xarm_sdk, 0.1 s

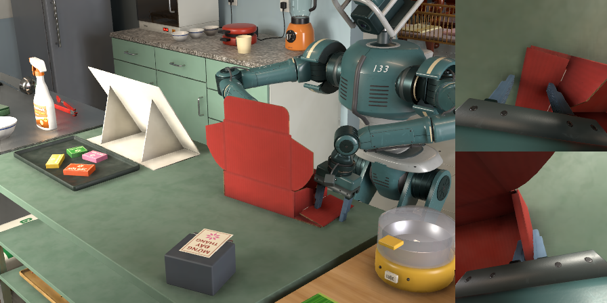R 520 -133 24, 43 5 -90, 12 -99 0, 10. L 475 174 20, 2 -20 -98, 13 -97 20, 67. Base. Camera 1680 1146 777, -62 -70 -36, -74 67 -3
right.set_servo_cartesian([519.8, -132.5, 24.0, 179.8, -25.3, 6.7])
right.set_gripper_position(74)
left.set_servo_cartesian([474.5, 173.6, 20.5, 168.6, 0.2, 7.7])
left.set_gripper_position(520)
base.move(0.0, 0.0, 0.0)

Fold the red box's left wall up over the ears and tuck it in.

right.set_servo_cartesian([520.2, -131.1, 17.8, 179.6, -25.9, 6.5])
right.set_gripper_position(68)
left.set_servo_cartesian([475.4, 169.3, 15.4, 167.9, 0.3, 7.7])
left.set_gripper_position(473)
base.move(-0.1, 0.0, 0.0)
